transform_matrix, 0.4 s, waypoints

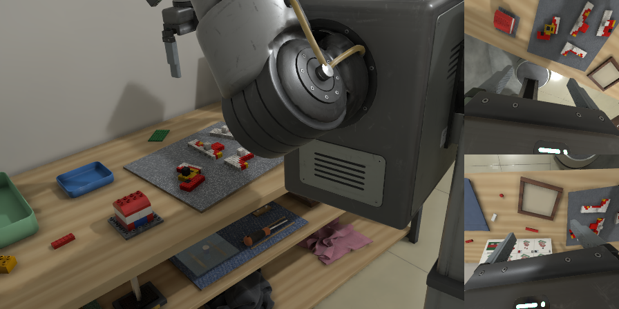R 432 -463 305, 0 0 -100, 0 100 0, 110. L 485 -24 331, 0 0 -100, 0 -100 0, 110. Base. Camera -176 617 594, 59 -65 -47, -77 -64 -8
right matrix: -1.000 0.000 0.000 0.432 0.000 1.000 0.001 -0.463 0.000 0.001 -1.000 0.305; gripper: 0.110
left matrix: 1.000 0.001 -0.001 0.485 0.001 -1.000 0.002 -0.024 -0.001 -0.002 -1.000 0.331; gripper: 0.110
base: 0.000 0.000 0.000

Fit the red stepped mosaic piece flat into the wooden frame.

right matrix: -1.000 0.000 0.000 0.434 0.000 1.000 0.000 -0.462 0.000 0.000 -1.000 0.306
left matrix: 1.000 0.001 -0.001 0.485 0.001 -1.000 0.001 -0.022 -0.001 -0.001 -1.000 0.331
base: -0.011 -0.001 0.112
